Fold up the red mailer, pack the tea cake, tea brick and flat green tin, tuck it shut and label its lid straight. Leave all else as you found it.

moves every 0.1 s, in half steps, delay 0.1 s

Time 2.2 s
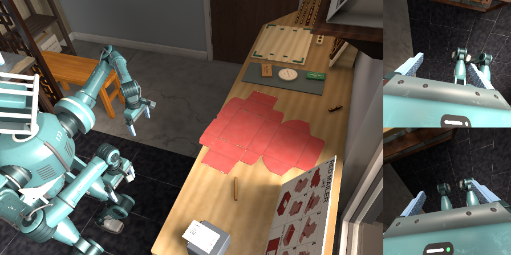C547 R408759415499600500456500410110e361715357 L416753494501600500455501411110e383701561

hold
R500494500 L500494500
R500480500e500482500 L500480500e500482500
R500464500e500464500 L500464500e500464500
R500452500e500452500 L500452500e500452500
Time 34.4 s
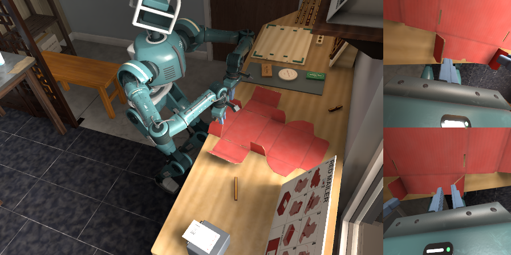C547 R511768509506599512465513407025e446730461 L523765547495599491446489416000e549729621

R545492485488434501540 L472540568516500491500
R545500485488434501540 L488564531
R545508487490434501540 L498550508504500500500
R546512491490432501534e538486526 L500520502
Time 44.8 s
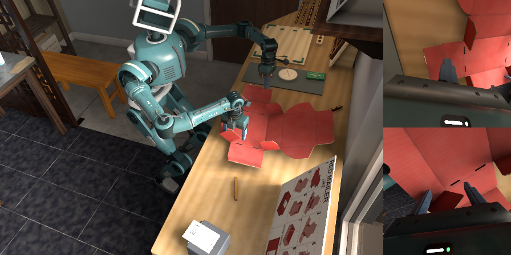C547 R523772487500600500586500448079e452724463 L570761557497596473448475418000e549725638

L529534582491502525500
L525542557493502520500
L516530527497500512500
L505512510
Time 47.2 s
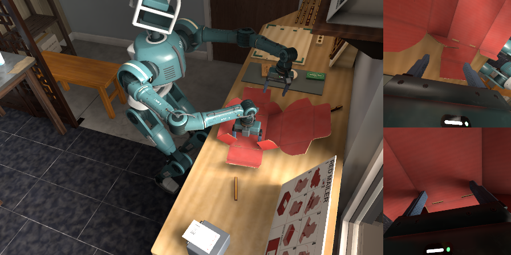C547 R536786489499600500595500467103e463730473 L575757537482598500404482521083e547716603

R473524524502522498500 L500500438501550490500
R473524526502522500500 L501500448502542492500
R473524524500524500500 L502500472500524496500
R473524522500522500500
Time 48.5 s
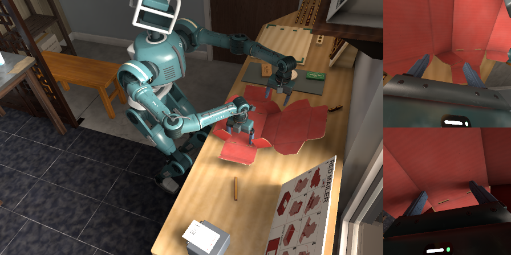C547 R529786494499600500585500447103e459731469 L575756525490599506416488553083e536712581

L502502500
hold
hold
R498504504500502498477
R498484504500502496460
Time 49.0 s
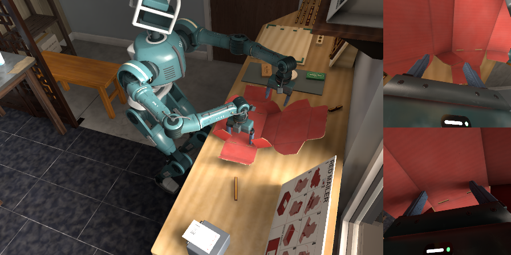C547 R529786494499600500585500447103e459731469 L575756525490599506416488553083e536712581

R493456516493498484460
R482430533486492471460
R471420550480486459460
R461422560477484455462
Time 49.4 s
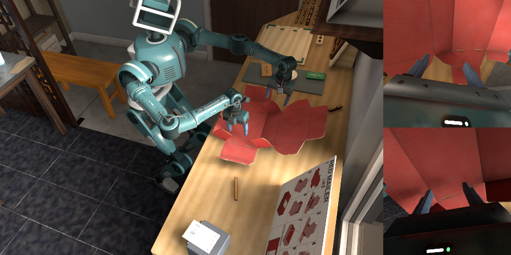C547 R527776499514599494586485451068e455728466 L575756525490599507416488553083e536712581

R448442571477484453500
R436466578475484453500e481490489
R428496574475486453500e490508495
R432518566477488453500e502528506
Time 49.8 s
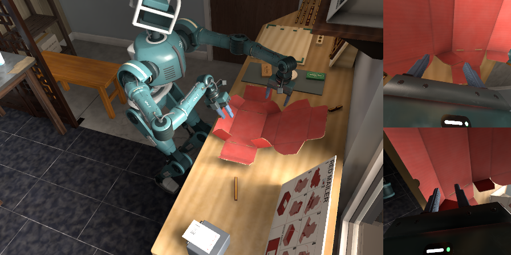C547 R515766514548586480579448466034e449725461 L575756525490599507416488553083e536712581

R445542545482492459500
R461548526488498467500
R480536509493500480500
hold
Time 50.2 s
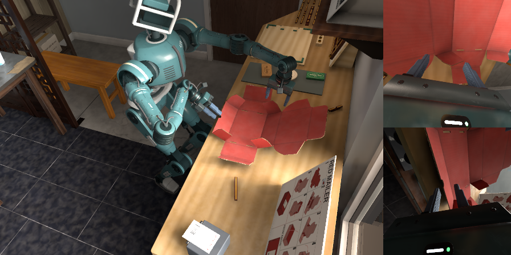C547 R504774522570567474563426476034e448733463 L575756525490599507416488553083e536712581

hold
R500500500
R502502498500500500500
R516512491498500494500
R529522484497500490500
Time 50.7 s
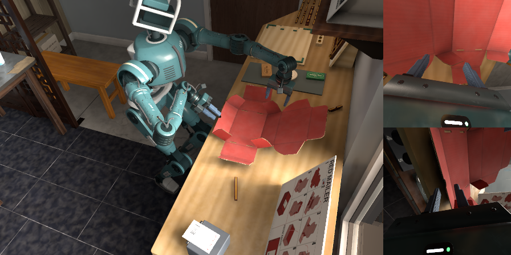C547 R504774522571566474561424477034e448735463 L575756525490599507416488553083e536712581

R533526484495500488500
R529522488495500490466
R518514495
hold
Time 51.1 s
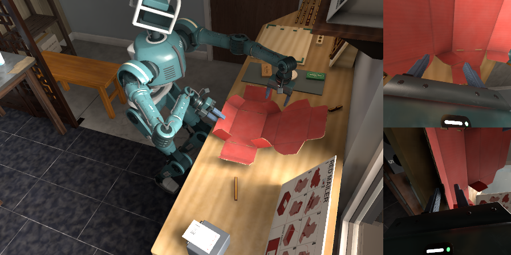C547 R511779519575559472556420479034e447737463 L575757525490599507416488553083e536712581

hold
hold
hold
hold
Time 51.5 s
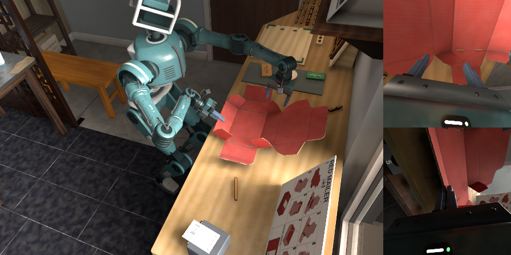C547 R511779519576559472555419480003e447737463 L575757525490599507416488553083e536712581

R502496500504502508500
R506492502507504516500
R510490503509508523500
R512490505514510531500e529476510
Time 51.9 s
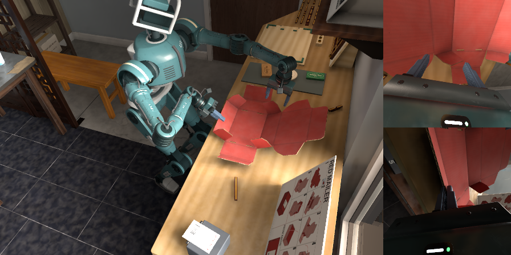C547 R512779519572564472559423477003e448736463 L575756525490599507416488553083e536712581

R514490507516512535500e531474510
R516490507518514537500
R516492505520514537500
R518492503520512537500
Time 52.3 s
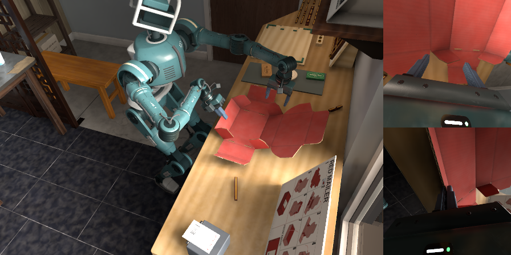C547 R515776520552581474573442464003e454731466 L575756525490599507416488553083e536712581

R516492503522510535500
R516494499522510537500
R516496497522508537500
R516498495522508535500
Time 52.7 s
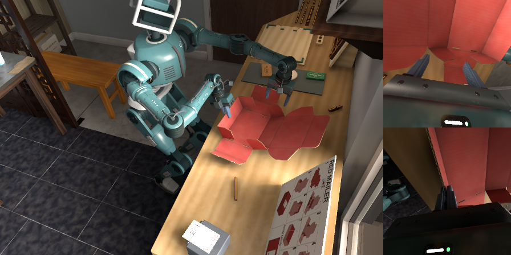C547 R519775521527595484582469452003e459729469 L575756525490599507416488553083e536712581

R516500493522506533500
R514502493520502529500
R508502496513500519500
hold
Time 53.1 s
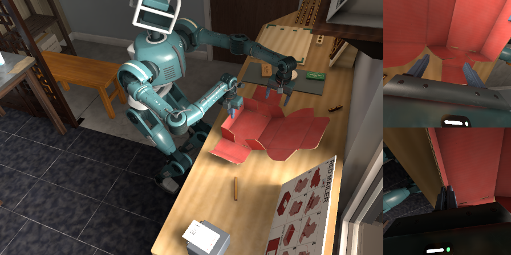C547 R522774519503600498584496446003e463729473 L575757525490599507416488553083e536712581

hold
hold
R500504500 L510522495496500494500
R502508498 L518542493491500488500
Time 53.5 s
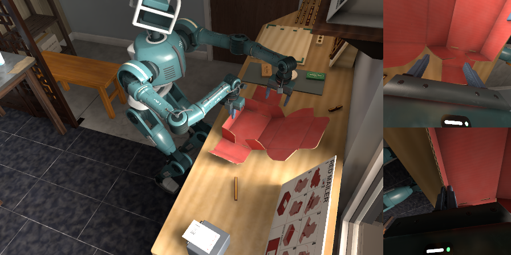C547 R522774519500600499585500447003e464729473 L575757525490599507416488553083e536712581

R502510498 L514554495
R500508500 L502550500498500496500
R500510500 L492536502
L490518509
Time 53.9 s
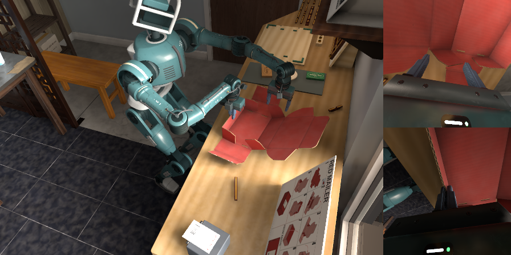C547 R522775519500600500585500447003e464730473 L577766524495600503416495554083e539717585

L484504509500500502500
L481496513502500504500
L477490515504500506500
L475488517504500508500
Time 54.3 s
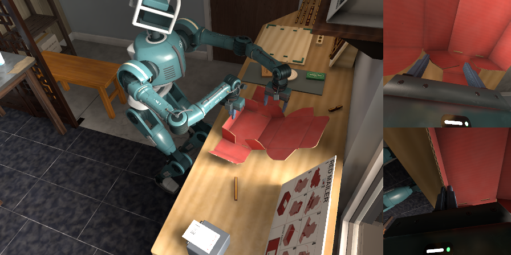C547 R522775519500600500585500447003e463730473 L574768526495600503416494554083e542720590

L471490518504500508500
L469494520504500508500e511498523
L467500520
L467506522
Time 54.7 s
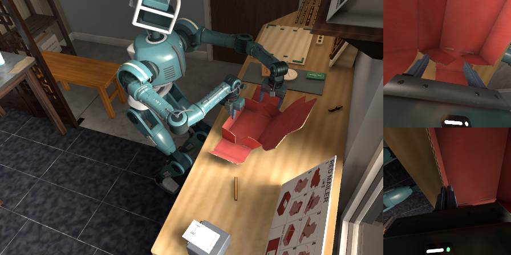C547 R522775519500600500585500447003e463730473 L568765530491599505416490553083e544719595

L467512522
L469518520502500502500
L471526518498500496500
L475530517496500492496
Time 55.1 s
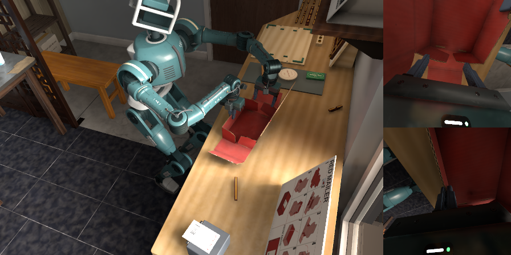C547 R522775519500600499585499447003e463730473 L562765534492600505416490553082e546721602

L483532513493500490500
L490532509496500492500
L496526504
hold
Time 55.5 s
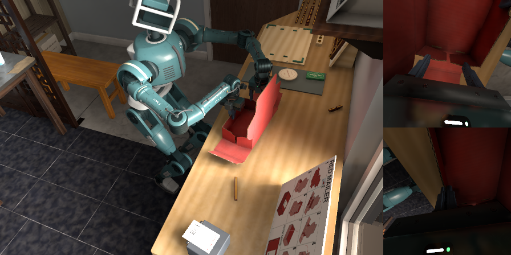C547 R522775519501600499585499447003e463730473 L558767536501600499415502553078e548723610

hold
hold
hold
R500502500502500502513
R500494500
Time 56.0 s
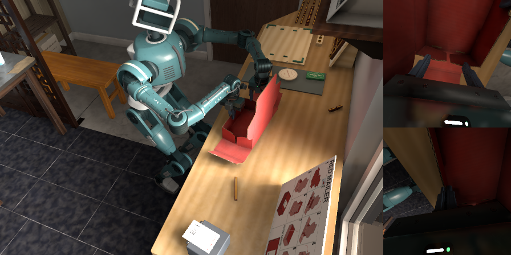C547 R522775519501600500585499447003e463730473 L558767536500600499415501553077e548723610

R502476498
R502462498500504500500
R502442492506522502500
R499430480512544503484e487460483
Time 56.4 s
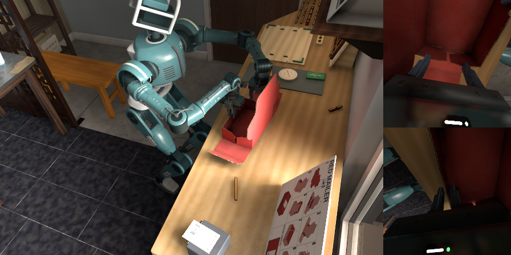C547 R522771519500600500584500446016e464728473 L558767536500600499415501553078e548723610

R493442444516558503500e464464464
R485464411516564503500
R479484387518566505500
R479492379518566505500
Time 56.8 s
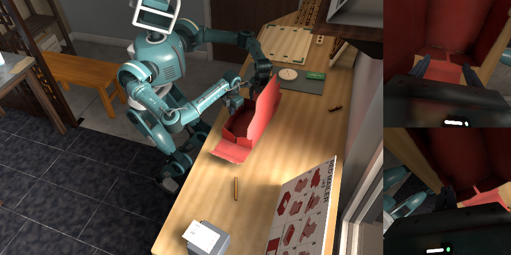C547 R520759508500599510558508419000e457722467 L558767536500600499415500553078e548724610

R475500377518566505500
R469506382518564503500
R465512382518564503500
R461516382518566505500e424504474
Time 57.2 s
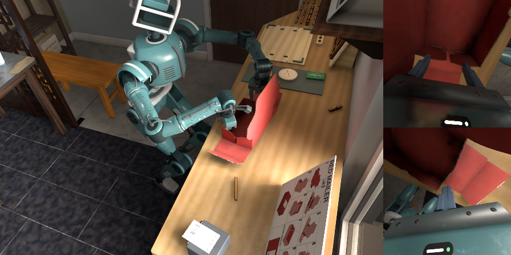C547 R515758483505597523514522403000e441725458 L558767536500600499415500553078e548724610

R459520386516566505500e429504480
R460526394516562505500e433506486
R465540416514556503500
R473548441512544503500
